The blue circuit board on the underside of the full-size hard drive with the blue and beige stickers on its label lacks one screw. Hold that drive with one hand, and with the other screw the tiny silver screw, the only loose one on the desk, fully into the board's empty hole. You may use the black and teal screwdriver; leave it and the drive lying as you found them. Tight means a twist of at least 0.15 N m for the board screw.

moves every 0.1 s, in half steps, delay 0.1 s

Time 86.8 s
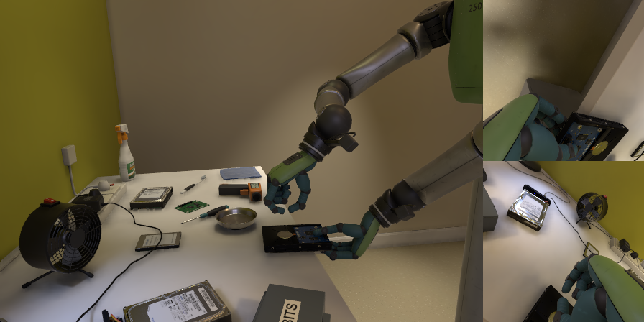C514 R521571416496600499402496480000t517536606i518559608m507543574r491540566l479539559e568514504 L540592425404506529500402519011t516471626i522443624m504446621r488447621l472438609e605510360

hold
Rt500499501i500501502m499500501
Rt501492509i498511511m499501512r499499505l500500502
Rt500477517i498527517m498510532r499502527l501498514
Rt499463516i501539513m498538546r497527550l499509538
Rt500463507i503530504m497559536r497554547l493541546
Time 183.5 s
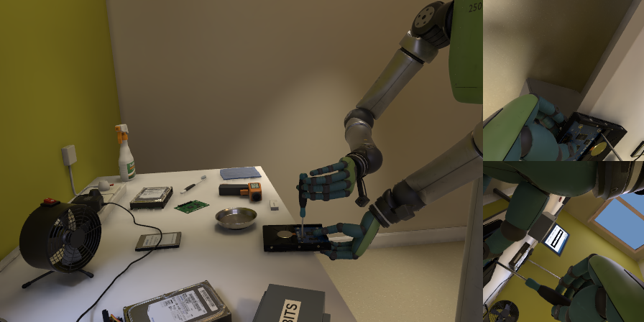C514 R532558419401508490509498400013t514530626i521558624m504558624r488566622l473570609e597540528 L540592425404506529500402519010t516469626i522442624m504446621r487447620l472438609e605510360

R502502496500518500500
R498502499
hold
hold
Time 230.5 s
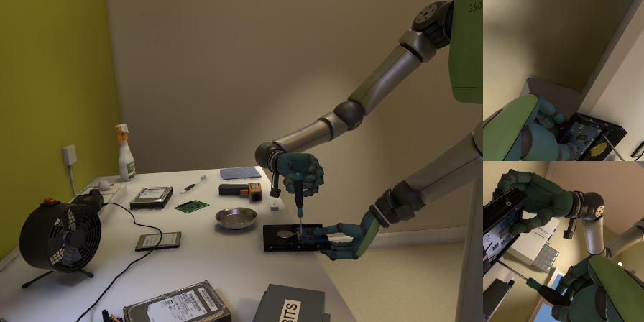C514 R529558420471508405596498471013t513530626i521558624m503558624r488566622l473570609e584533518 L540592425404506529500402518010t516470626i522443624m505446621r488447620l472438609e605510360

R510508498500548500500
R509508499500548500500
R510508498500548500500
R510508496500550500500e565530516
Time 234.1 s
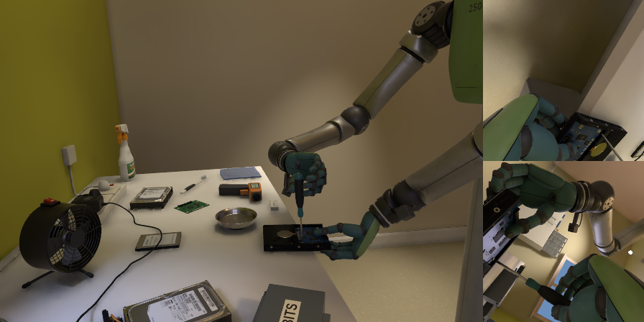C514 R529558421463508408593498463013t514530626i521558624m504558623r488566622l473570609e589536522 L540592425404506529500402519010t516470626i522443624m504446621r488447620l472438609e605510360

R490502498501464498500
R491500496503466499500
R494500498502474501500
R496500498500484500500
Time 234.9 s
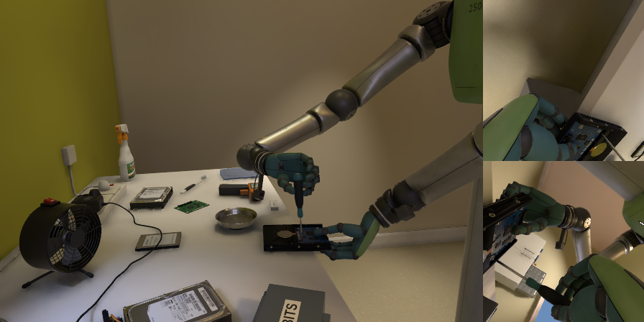C514 R528558420498508400600498498013t514530626i521558624m504558624r488566622l473570609e573522501 L540592425404506529500402519010t516470626i522443624m504446621r488447620l472438609e605510360

R502508501500508500500
R502508501500512500500
R504508502503516499500 Li499510496
R507508503503528499500
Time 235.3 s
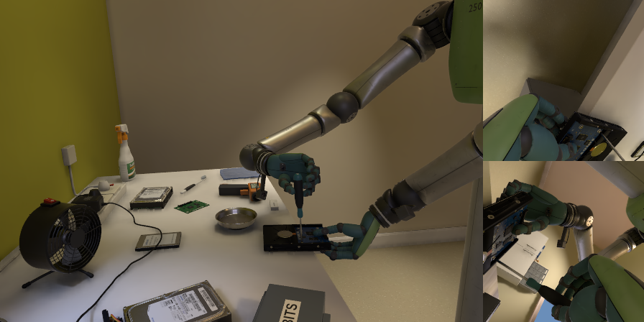C514 R528558420493508401600499493013t513530626i521558624m504558624r488566622l473570609e575524505 L540592425404506529500402519010t516470626i522443624m504446621r488447620l472438609e605510360

R509508504500538500500
R512508503500542500500 Lm500504498
R511508500500546500500
R511508500500548500500
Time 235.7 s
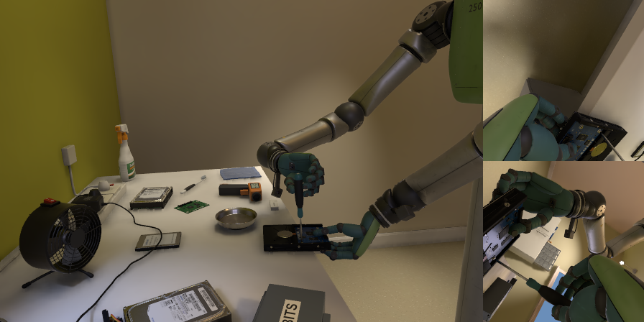C514 R529558420469508405595499468013t513530626i521558624m503558624r488566622l473570609e586534519 L540592425404506529500402519010t516470626i523443624m504446621r488447620l472438609e605510360

R509508499500546500500
R507508499500546500500
R508508497501548498500
R510508496501548498500
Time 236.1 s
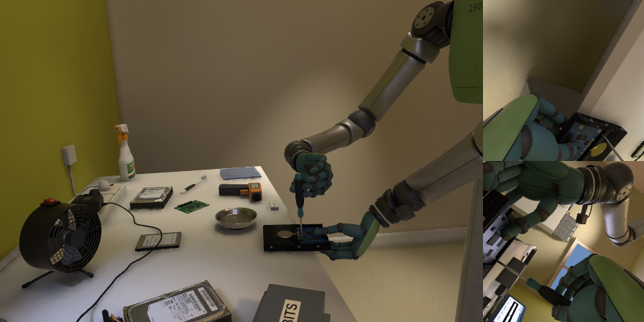C514 R529558420439508421579499439013t513530626i521558624m503558623r488566622l473570609e599541528 L540592425404506529500402518010t516470626i523443624m504446621r488447620l472438609e605510360

R509508495500546500500
R509508493502548501500
R509506493502548501500
R507506494499546502500e457472519
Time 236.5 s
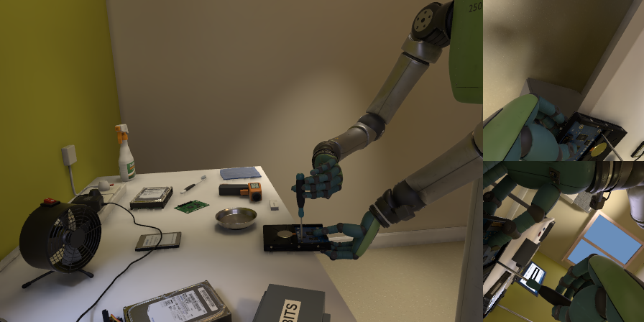C514 R530558420416509447553499415013t513530626i521558624m503558623r488566622l473570609e607544532 L540592425404506529500402518010t516470626i523443624m504446621r488447620l472438609e605510360

R506506496499544502500e459478500
R506506496500544500500e484500476 Lm501504498
R505506493501544498500
R504506495501534498500
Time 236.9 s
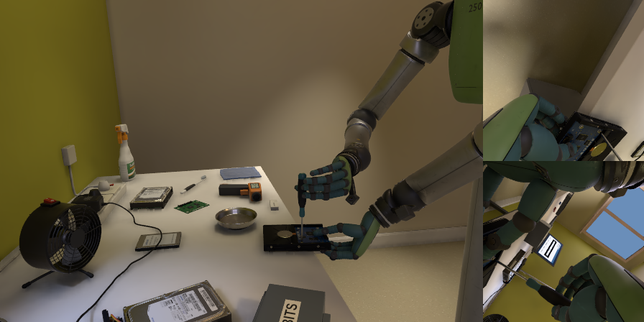C514 R531558419403508477523498403013t513530626i521558624m504558623r488566622l473570609e600540532 L540592425404506529500402519010t516470626i523443624m504446621r488447620l472438609e605510360

R504506495501522498500
hold
hold
hold
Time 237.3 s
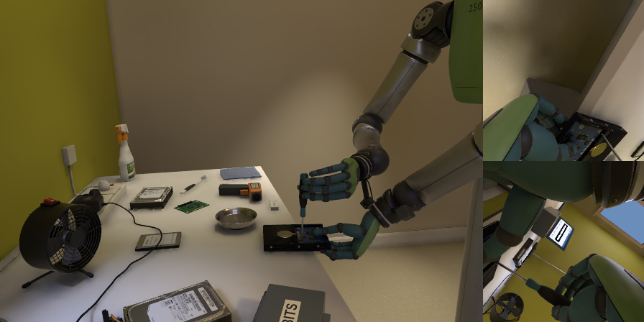C514 R532558419401508494506498400013t513530626i521558624m504558623r488566622l473570609e603544526 L540592425404506529500402518010t516470626i523443624m505446621r488447620l472438609e605510360

R500504504501492498500
R499500508501480498500
R497500507500480500500
R498500506500484500500
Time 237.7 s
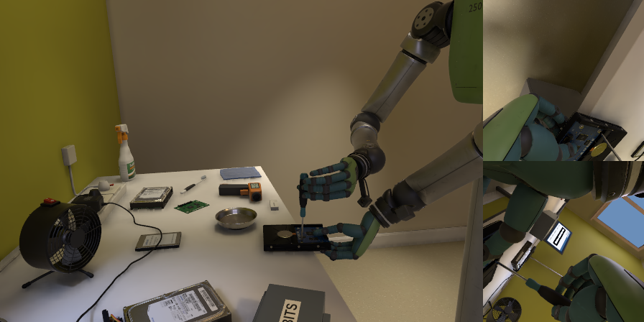C514 R532558419401509487513498401013t514530626i521558624m504558623r488566622l473570609e601542529 L540592425404506529500402518010t516470626i523443624m505446621r488447620l472438609e605510360

R496500505500478500500
R493500506500470500500
R493498506500464500500
R496498505501462498500
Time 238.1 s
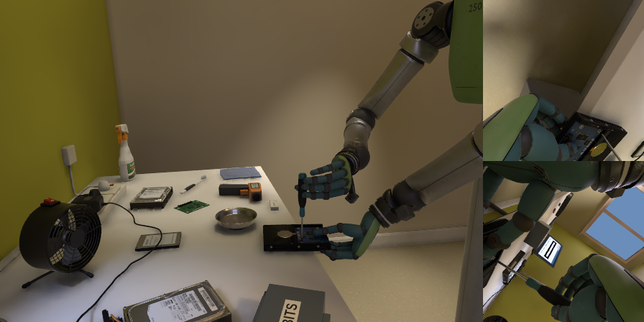C514 R531558420405508469531498405013t514530626i521558624m504558623r488566622l473570609e600539535 L540592425404506529500402518010t516470626i523443624m505446621r488447620l472438609e605510360

R495504507501462498500
R493504506500462500500
R493502506498462499500
R491500505498460499500
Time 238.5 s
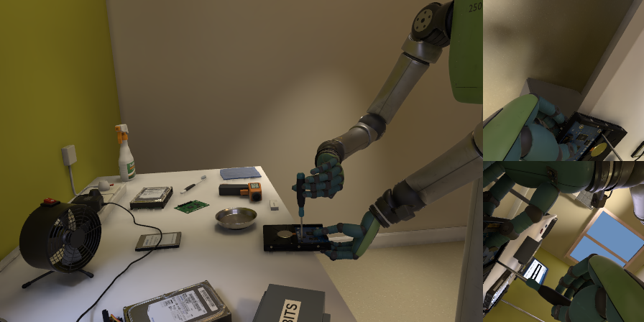C514 R530558420418509444556499417013t514530626i521558624m504558623r488566622l473570609e608545531 L540592425404506529500402518010t516470626i523443624m505446621r488447620l472438609e605510360

R494500504500460500500
R493500506500462500500
R492500503501462498500
R492500503501462498500
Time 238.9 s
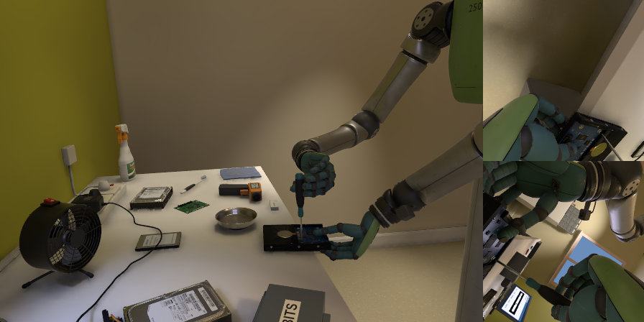C514 R530558421438508422578498437013t514530626i521558624m504558623r488566622l473570609e600542529 L540592425404506529500402518010t516470626i523443624m505446621r488447620l472438609e605510360

R493502501500462500500
R493502501500462500500
R492500499502462501500
R492502499502460501500
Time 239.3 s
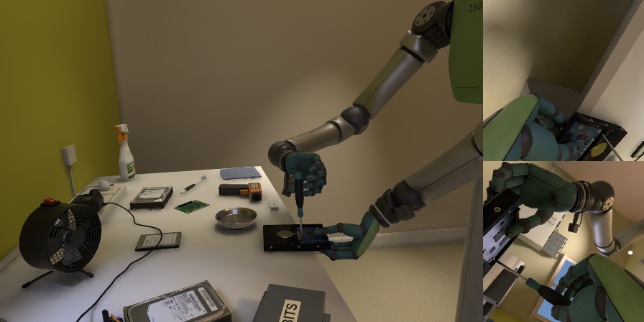C514 R529558421463508408593498463013t514530626i521558624m504558623r488566622l473570609e589536522 L540592425404506529500402518010t516470626i523443624m505446621r488447620l472438609e605510360

R492502499501462498500 Li498511495
R490500498501466498500
R494500498502476501500
R497500497502484501500 Li499510496
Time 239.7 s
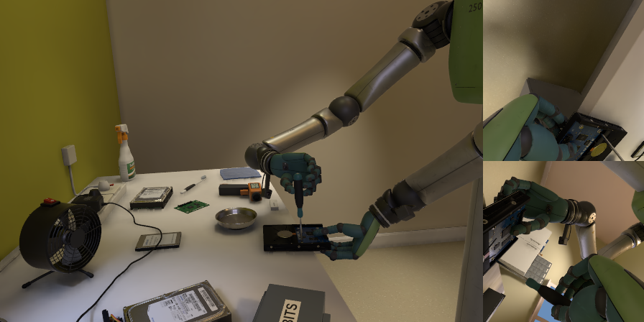C514 R528558420490508401599498490013t514530626i521558624m504558623r488566622l473570609e576526507 L540592425404506529500402518010t516470626i522444624m505446621r488447620l472438609e605510360

R498500499
hold
hold
hold
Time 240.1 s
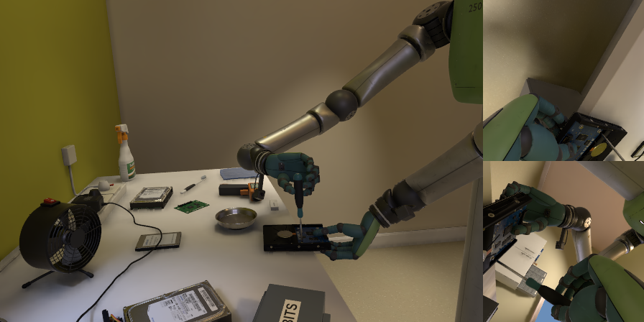C514 R528558420497509400600498497013t514530626i521558624m504558623r488566622l473570609e573522501 L540592425404506529500402518010t516470626i522443624m505446621r488447620l472438609e605510360

R500504500500502500500
R502506501500508500500
R502508501500512500500
R504508502500516500500
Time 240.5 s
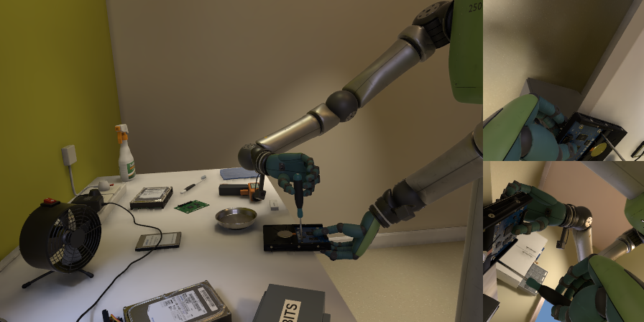C514 R528558420495508400600498495013t514530626i521558624m504558623r488566622l473570609e574523503 L540592425404506529500402518010t516470626i522443624m505446621r488447620l472438609e605510360

R506508502500526500500
R510508502501536498500
R512508503501544498500
R512508503500546500500
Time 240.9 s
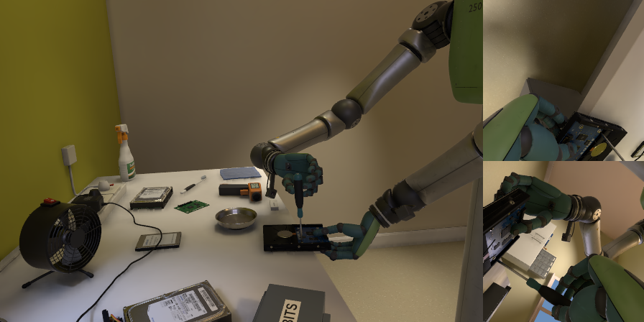C514 R528558420477508403597498476013t513530626i521558624m503558623r488566622l473570609e582531515 L540592425404506529500402519010t516470626i522443624m505446621r488447620l472438609e605510360

R510508502500546500500e574544551
R510508498500546500500
R508508497500548500500
R508508497501548498500
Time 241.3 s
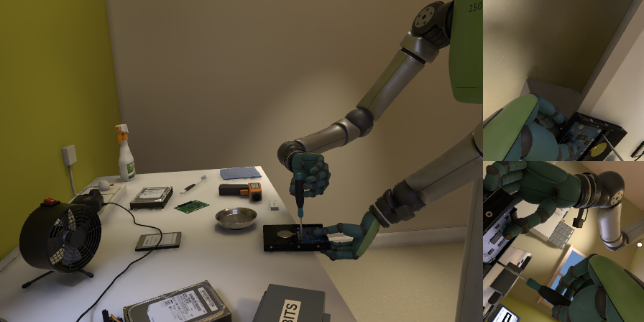C514 R529558420446508416584498446013t513530626i521558624m503558623r488566622l473570609e596540526 L540592425404506529500402518010t516470626i522443624m505446621r488447620l472438609e605510360

R509508495503546499500
R509508495502548501500
R509508495500548500500
R509506493500546500500
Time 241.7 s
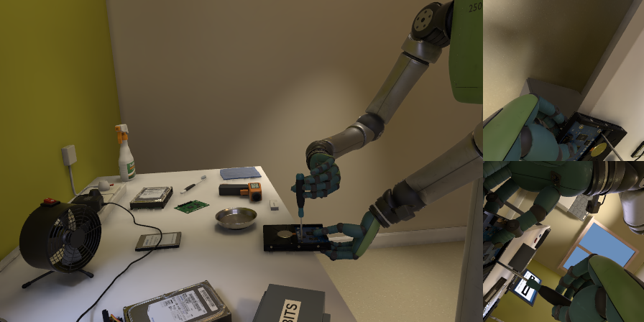C514 R530558420421508440560499420013t513530626i521558624m503558623r488566622l473570609e607544531 L540592425404506529500402519010t516470626i522443624m505446621r488447620l472438609e605510360

R507504494500542500500e446462529
R505506498499538502500e439462516
R503506499502538501500e467486490
R505506493501540498500e499512467
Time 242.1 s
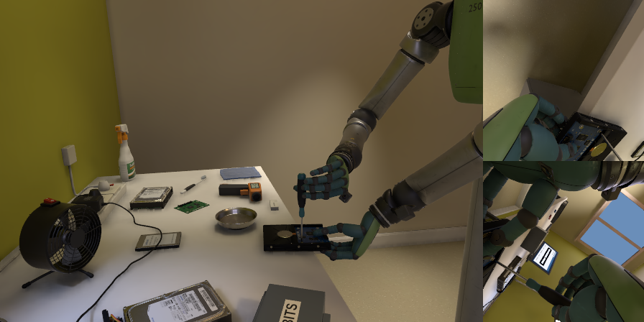C514 R531558419406508467533498406013t513530626i521558624m504558623r488566622l473570609e600539535 L540592425404506529500402519010t516470626i522443624m505446621r488447620l472438609e605510360

R505506493501538498500e513522458
R504506495502528501500e515520465
R503506497502518501500
hold
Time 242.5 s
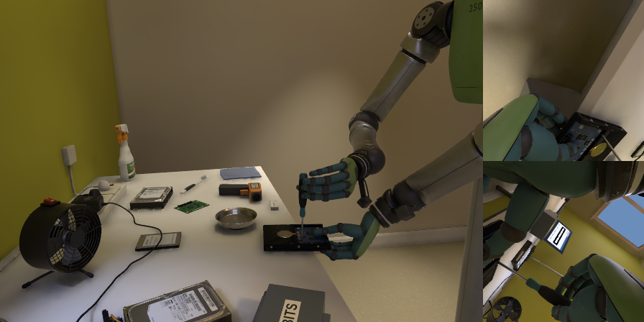C514 R531558419401508492508498400013t513530626i521558624m504558623r488566622l473570609e601542527 L540592425404506529500402519010t516470626i522443624m505446621r488447620l472438609e605510360

hold
hold
R498502504501490498500
R497500507501480498500
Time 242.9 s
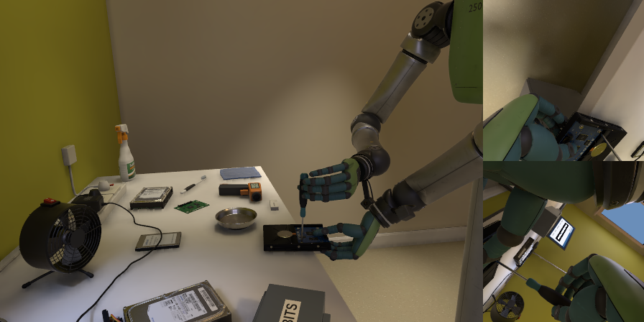C514 R532558419400508495505498400013t513530626i521558624m504558623r488566622l473570609e601543526 L540592425404506529500402518010t516470626i522443624m505446621r488447620l472438609e605510360

R497500507501480498500
R498500504500482500500
R496500505498476499500
R493498506498470499500
